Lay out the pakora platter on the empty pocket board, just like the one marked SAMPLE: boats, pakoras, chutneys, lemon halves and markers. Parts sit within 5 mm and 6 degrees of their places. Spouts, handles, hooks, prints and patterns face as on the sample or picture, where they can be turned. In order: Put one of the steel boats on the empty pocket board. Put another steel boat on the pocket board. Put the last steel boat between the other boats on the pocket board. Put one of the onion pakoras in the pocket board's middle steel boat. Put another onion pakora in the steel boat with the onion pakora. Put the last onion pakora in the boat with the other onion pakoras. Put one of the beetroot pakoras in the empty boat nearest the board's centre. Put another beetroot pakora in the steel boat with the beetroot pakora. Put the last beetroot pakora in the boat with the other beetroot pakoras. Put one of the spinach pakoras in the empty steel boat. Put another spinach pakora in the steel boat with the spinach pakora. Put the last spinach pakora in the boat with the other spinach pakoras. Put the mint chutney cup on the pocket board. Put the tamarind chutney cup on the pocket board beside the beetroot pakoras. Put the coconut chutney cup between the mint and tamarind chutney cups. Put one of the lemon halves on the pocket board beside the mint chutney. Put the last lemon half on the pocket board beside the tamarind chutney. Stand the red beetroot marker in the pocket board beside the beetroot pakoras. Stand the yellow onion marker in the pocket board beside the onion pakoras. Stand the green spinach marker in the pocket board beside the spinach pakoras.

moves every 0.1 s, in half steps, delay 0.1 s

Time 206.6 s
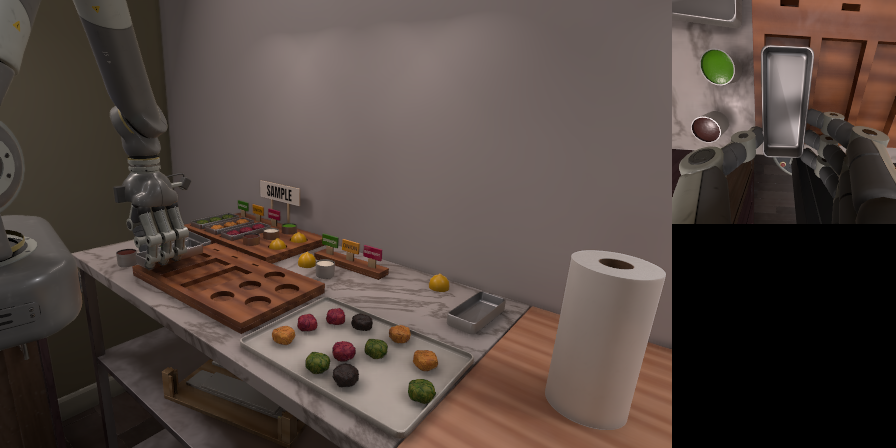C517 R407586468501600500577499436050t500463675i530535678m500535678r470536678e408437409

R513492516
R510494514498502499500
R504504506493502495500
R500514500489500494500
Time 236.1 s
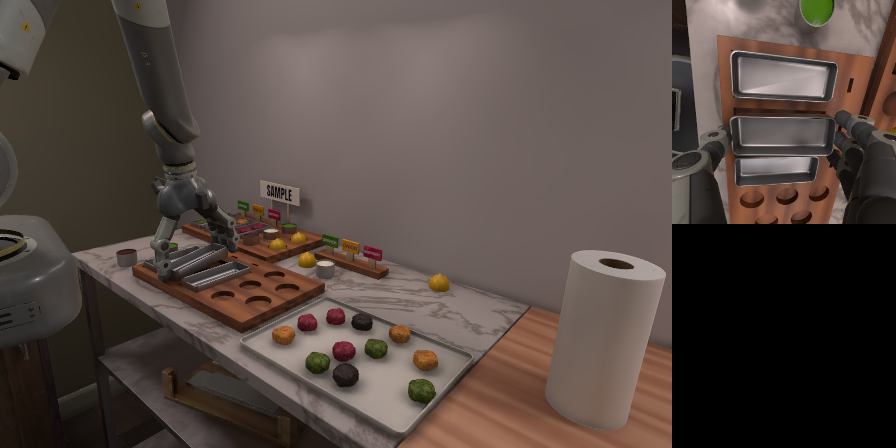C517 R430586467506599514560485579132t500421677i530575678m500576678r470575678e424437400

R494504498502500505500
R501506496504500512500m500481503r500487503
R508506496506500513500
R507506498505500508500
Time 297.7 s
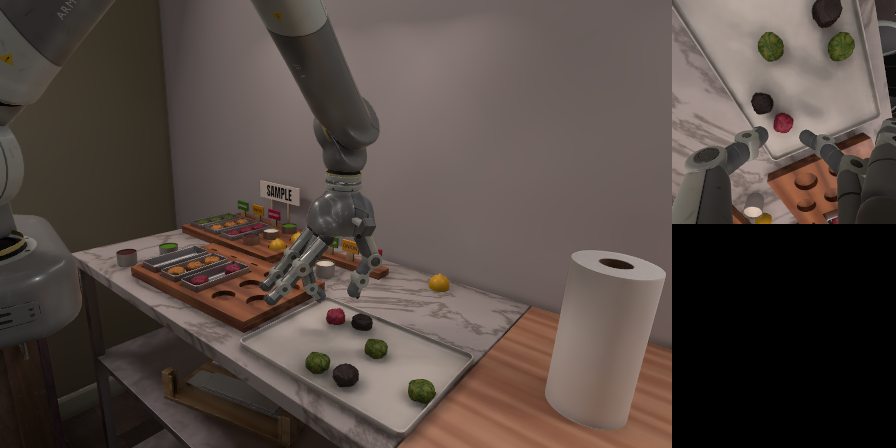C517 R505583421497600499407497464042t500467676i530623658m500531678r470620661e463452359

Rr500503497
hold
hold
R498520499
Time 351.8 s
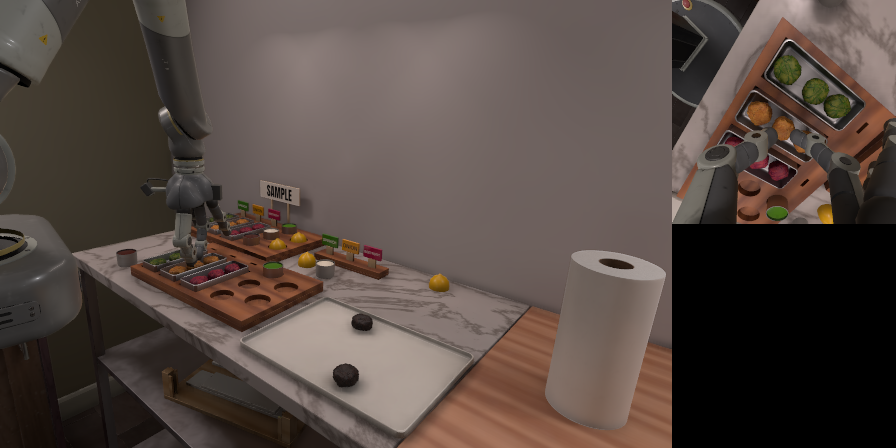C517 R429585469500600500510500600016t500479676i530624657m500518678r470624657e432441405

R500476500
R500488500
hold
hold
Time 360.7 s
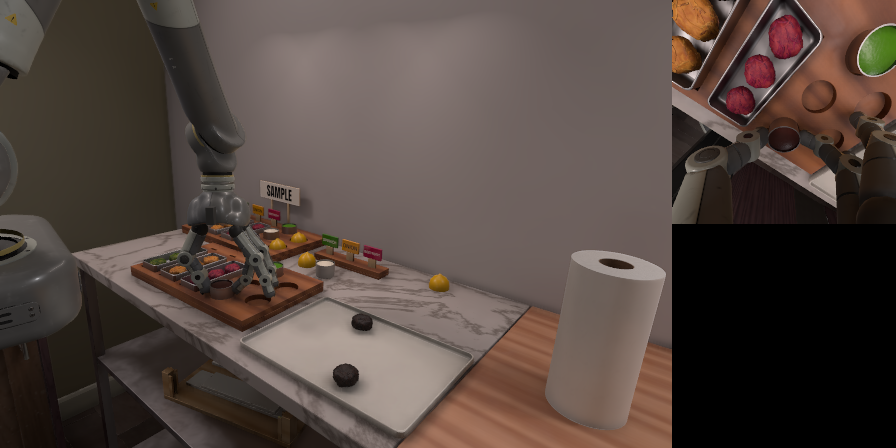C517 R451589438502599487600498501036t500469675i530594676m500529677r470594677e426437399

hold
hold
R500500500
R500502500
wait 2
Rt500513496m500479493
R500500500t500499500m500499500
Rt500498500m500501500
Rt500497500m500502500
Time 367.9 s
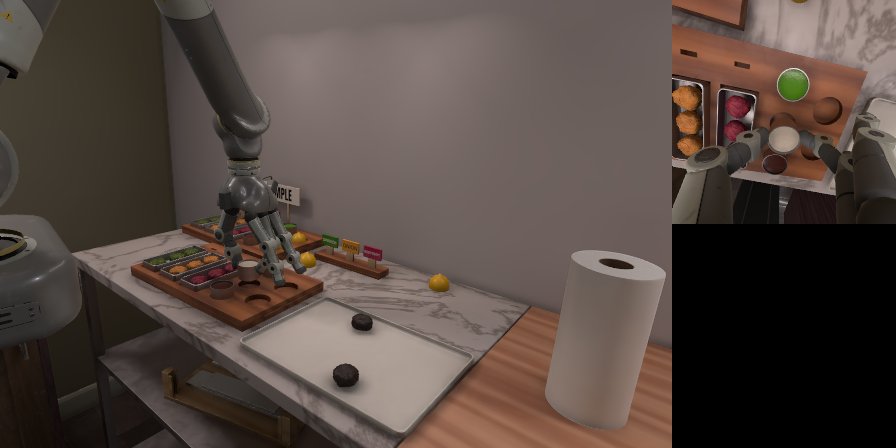C517 R462583450502600499587498451036t500469675i530602674m500528678r470595676e426437399

hold
R501510503490500505500e520514516
R502518507481500510500
R504518508484500509500
R500512504490500505500
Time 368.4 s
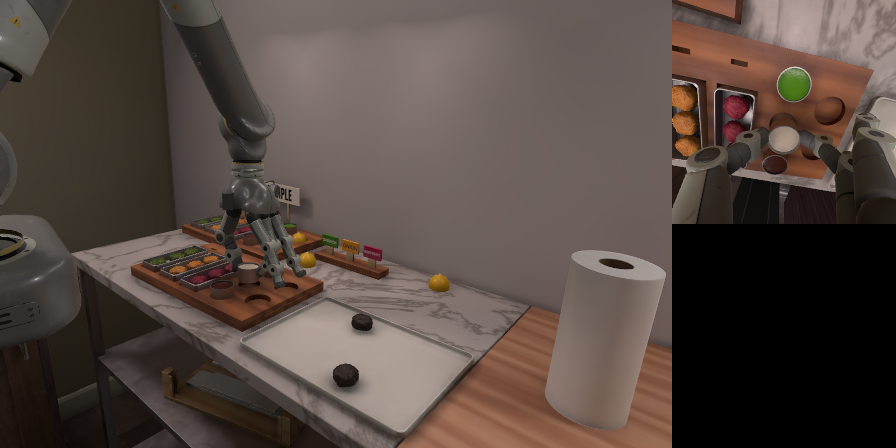C517 R462585451498600492587498451036t500469675i530602674m500528678r470595676e430440403

R501506503
R504506506503500499500
R501506503510500495500
R496506494515500493500
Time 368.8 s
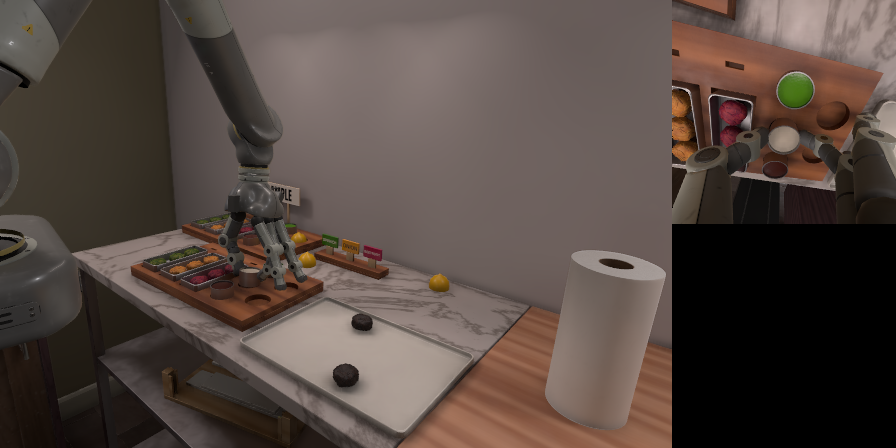C517 R462587452497599488587497451036t500469675i530602674m500528678r470595676e432442406

R496506494515500493500
R498506495511500493500
R499504497
R499500497
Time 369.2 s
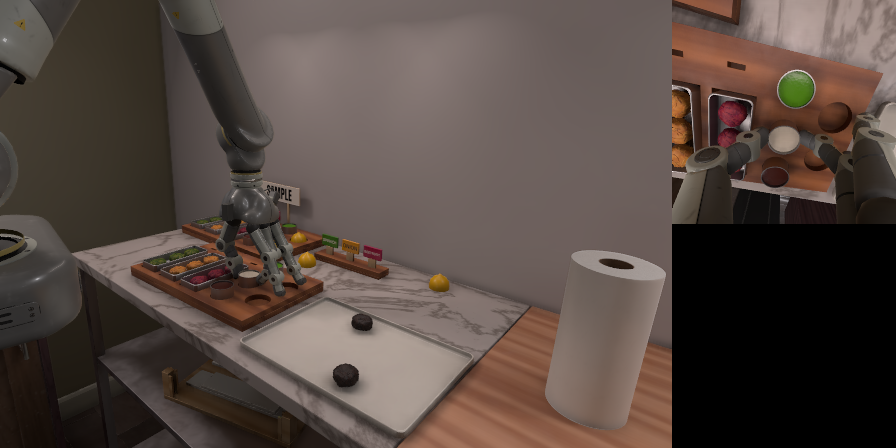C517 R462589451502600499587498451036t500469675i530602674m500528678r470595676e430440403

hold
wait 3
R500502500
hold
hold
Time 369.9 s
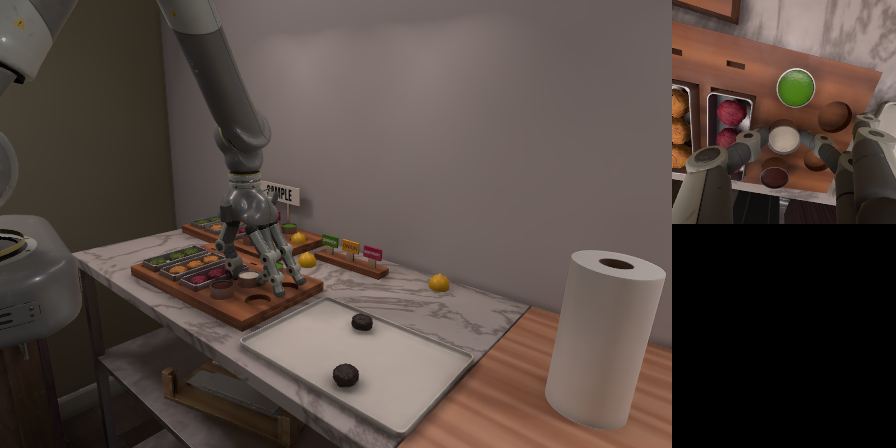C517 R462589451502600499587498451036t500469675i530602674m500528678r470595676e430440403

Rt500520494i500505497m500469488
R500500500t500507498i500502499m500489497
Rt500499500i500501500m500501500
Rt500498500i500499500m500502500
R500500500t500497500m500502500
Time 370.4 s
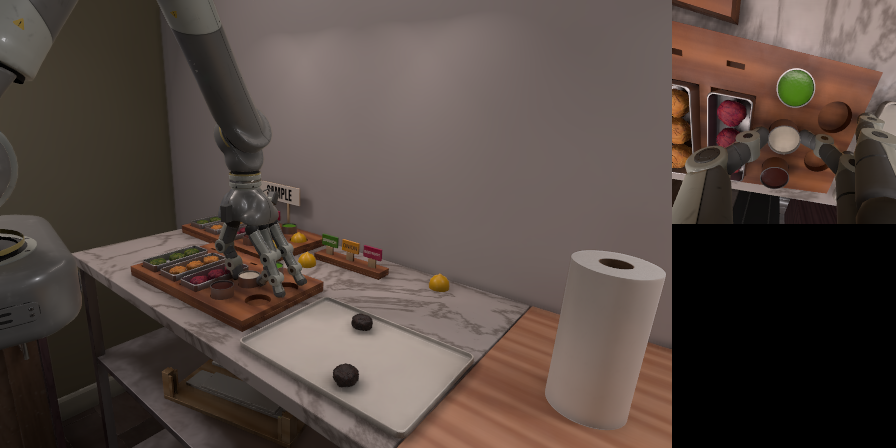C517 R462589451502600499587498451040t500468675i530602674m500531678r470595676e430440403

R500496500t500497500m500502500
R500478500t500497500i500505497m500502500r500505497
R498460499500502500500t500503500i500520486m500496500r500530481
R486450497500512500500t500511500i500522483m500488500
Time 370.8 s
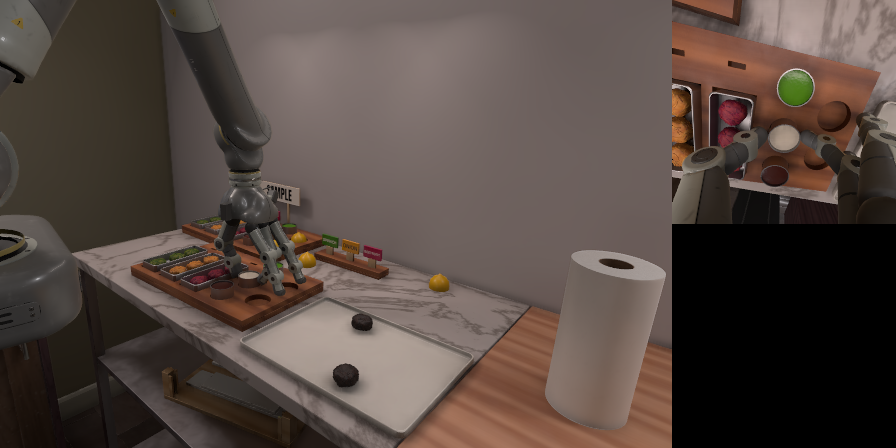C517 R462586451502600499587498451045t500465675i530604672m500533678r470598674e428438400

R470454495500522500500i500517487m500488500
R461470496502528501500t500511500m500490500
R456488497501532503500t500504501
R457498495499534502500t500504500m500497500
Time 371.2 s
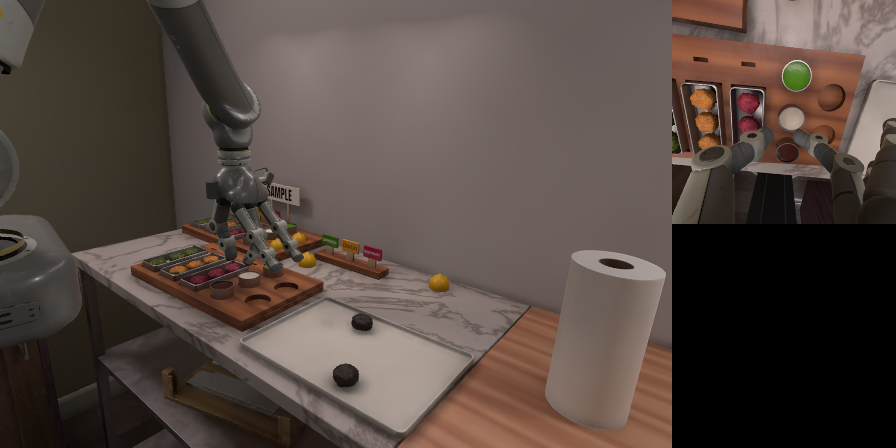C517 R456578450502600500579498439023t500475675i530625657m500521678r470624658e421434396

R456498497499534502500t500504498i500499501m500492497r500499500
R455500496501532503500t500513495i500496504m500479491r500496503
R457502495502532501500t500503500i500499500m500496499r500500499
R458504493500532500500t500506499i500497502m500493498r500496503
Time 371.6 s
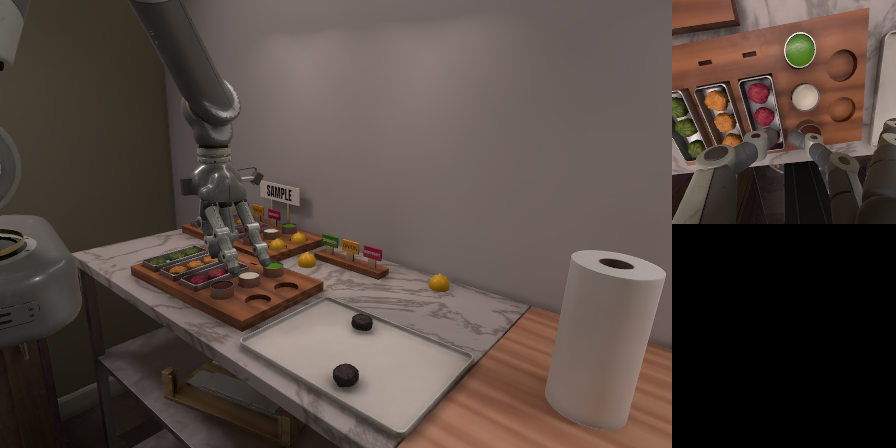C517 R445578449501600500558499419000t500484673i530623659m500507673r470622659e415432394

R459506495499530502500t500495503i500503497m500512505r500503498
R471514498499522502500t500496502
R484518498500512500500i500503498
R492514499500506500500
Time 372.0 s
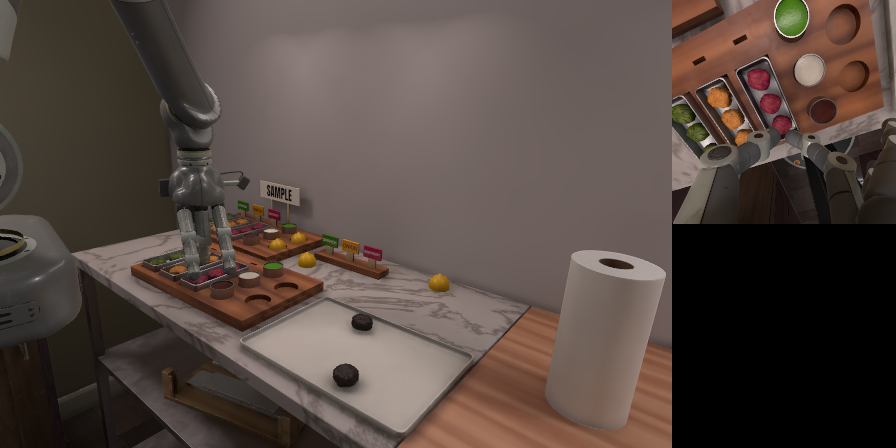C517 R438579448500600499542499409009t500482675i530624657m500514677r470624657e413432394

R496504499
hold
hold
hold
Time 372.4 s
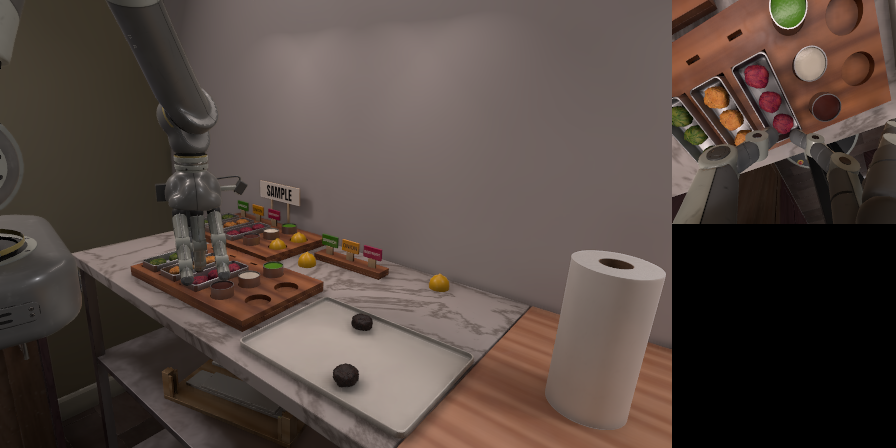C517 R437581448500600499539499408014t500480676i530625657m500518678r470625657e413432395

R500512500
R498522499502500501500
R498522499
R500516500
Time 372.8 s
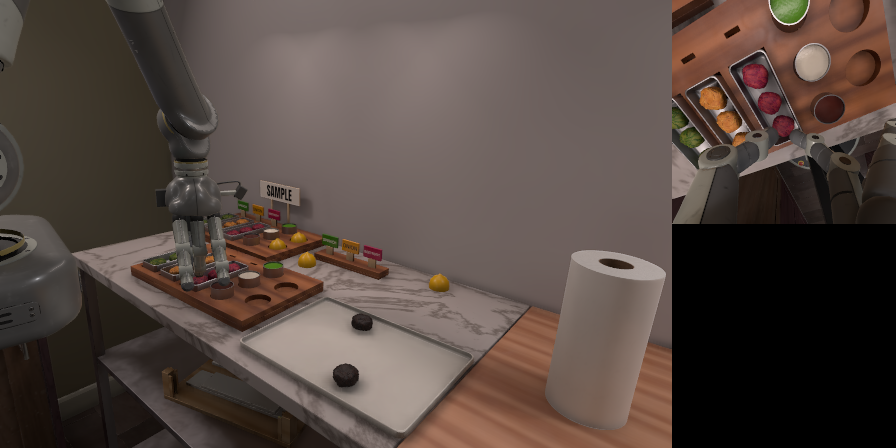C517 R437584448500600500539500408014t500480676i530625657m500518678r470625657e414433397

R500514500
R499512502
hold
R499502502
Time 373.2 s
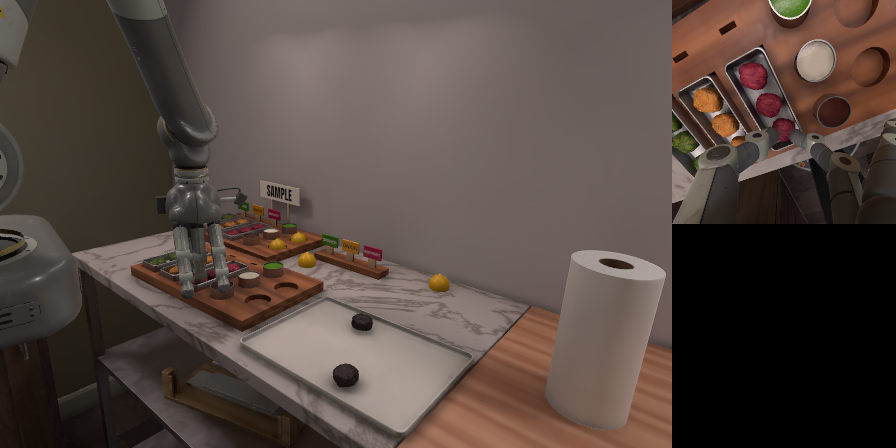C517 R437587448500600500539500408015t500480676i530625657m500518678r470625657e415434400

R499502504t500499500
hold
hold
hold
R500488500
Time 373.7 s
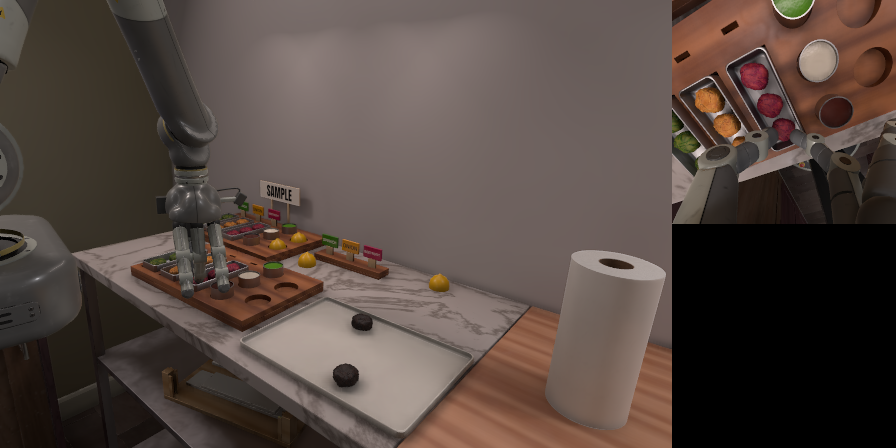C517 R436587449500600500539500408015t500480676i530625657m500518678r470625657e415434400

R500474500
R500470500
R500474500
R500486500
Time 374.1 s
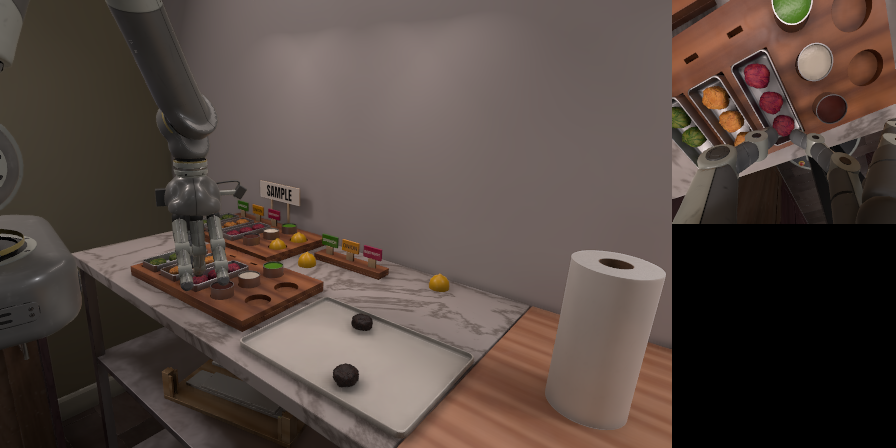C517 R436583449500600500539500408015t500480676i530625657m500518678r470625657e413433397

hold
hold
hold
hold
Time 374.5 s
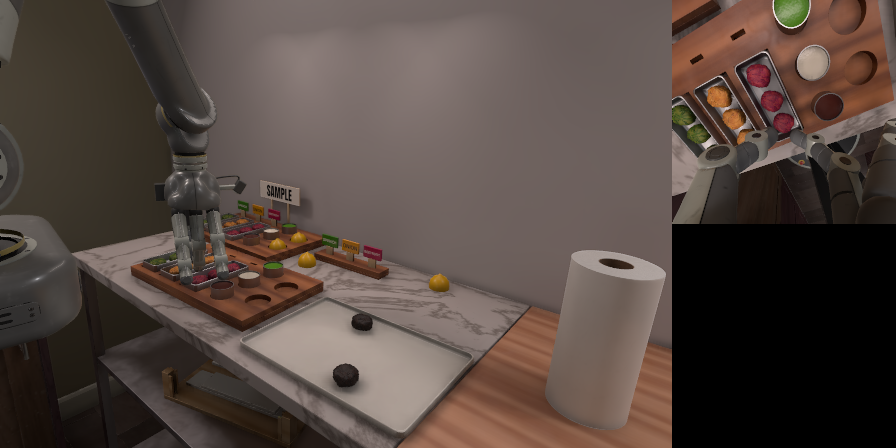C517 R436581449500600500539500408015t500480676i530625657m500518678r470625657e412432395

R518486503502496501500
R541476505503494499500t500496500m500504500
R571478505504492495500t500487500m500513500
R595488510507490494500t500485500m500515500
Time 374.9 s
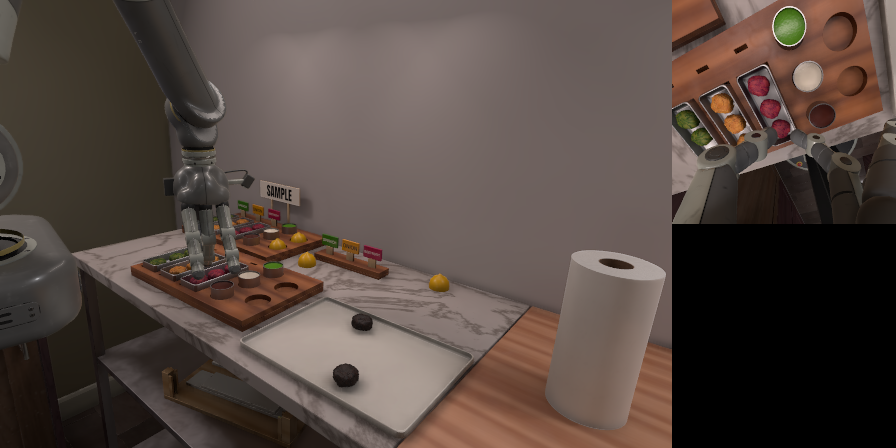C517 R443578449501600502542501409019t500478676i530625657m500520678r470625657e413431394

R605496510507488492500m500511500
R607500510507488492500t500494500
R607498510509488493500
R607500510507488492500
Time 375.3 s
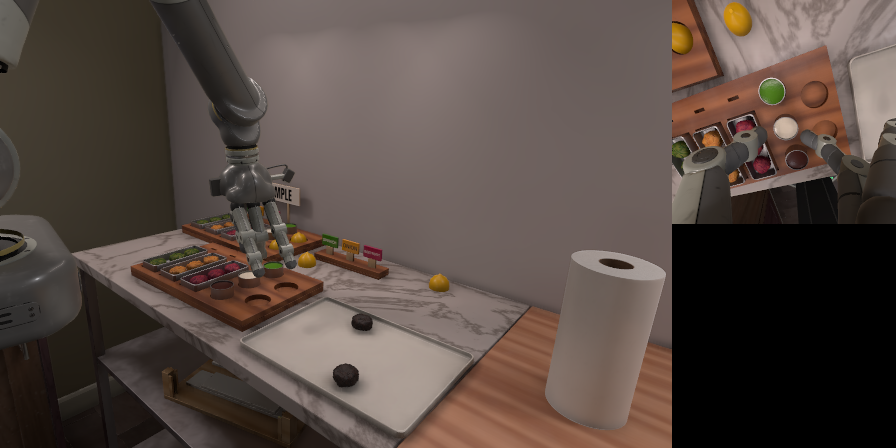C517 R466577452505600507551504414045t500465676i530625657m500533678r470625657e420433395

R607500510508488490500e551518502
R607500512508490490500e554520499
R607500510508490490500
R605500510508488490500
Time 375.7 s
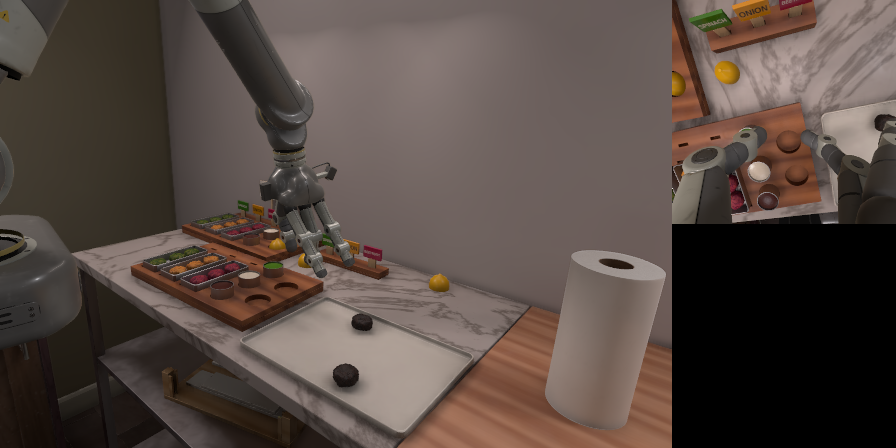C517 R490577454510599514558505419045t500465676i530625657m500533678r470625657e432438396

R605500510508488490500
R607498510508490490500
R607500510506490489500
R605500510506488489500
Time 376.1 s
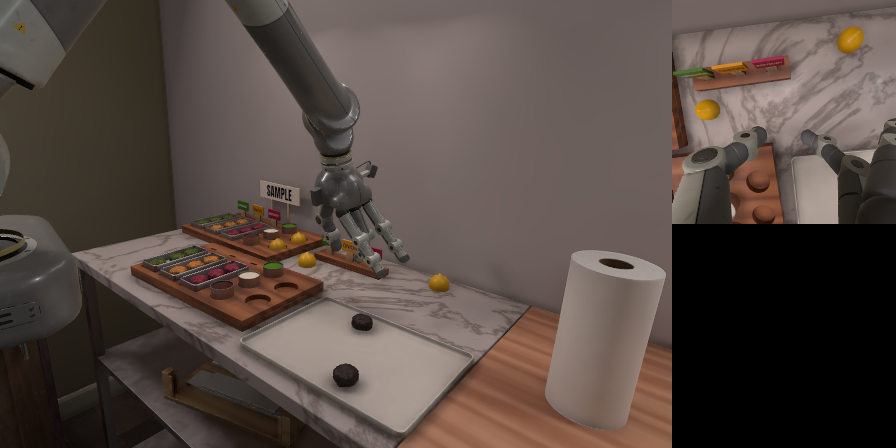C517 R514577457515597520566505425045t500465676i530625657m500533678r470625657e444444395

R605500511508488490500
R607500510508490490500
R607500510506490489500
R605502511507488488500
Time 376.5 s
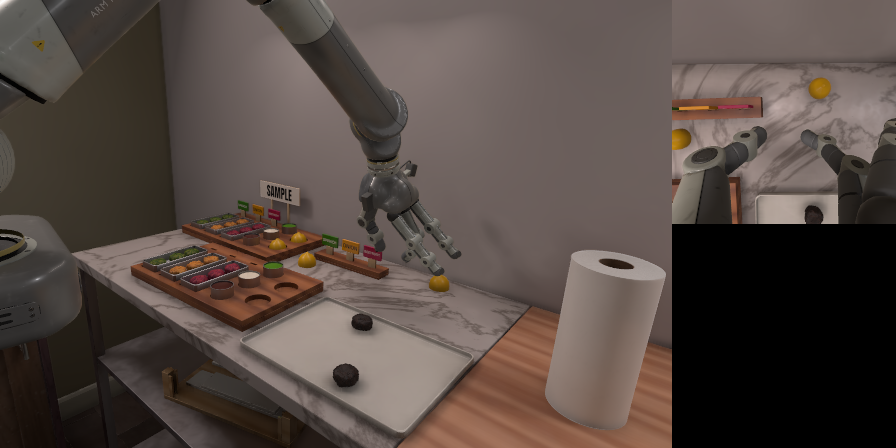C517 R540577459520595526573503432045t500465676i530625657m500533678r470625657e460455394

R603512511507490488500
R595522510506492489500
R565530509505494493500e546552492
R534534506504496495500
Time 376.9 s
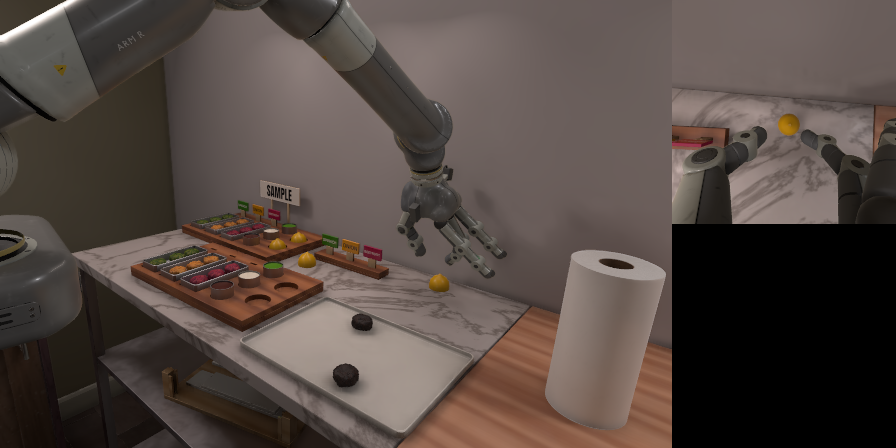C517 R559580461524592530578501437045t500465676i530625657m500533678r470625657e469465394

R512522502
hold
hold
hold
